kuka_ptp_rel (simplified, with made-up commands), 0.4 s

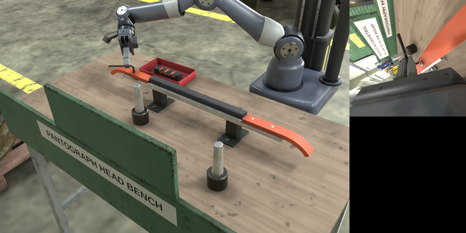R joints 59 64 36 58 96 -14, 527 -417 139, 63 59 -50, -37 -34 -87, 5. Torso joints 443. Base. Camera 1292 497 744, -60 -54 -59, -64 76 -5

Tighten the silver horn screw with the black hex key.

PTP_REL {A1 0.33, A2 3.75, A3 -7.66, A4 1.91, A5 6.37, A6 2.72}
GRIP(0.0)
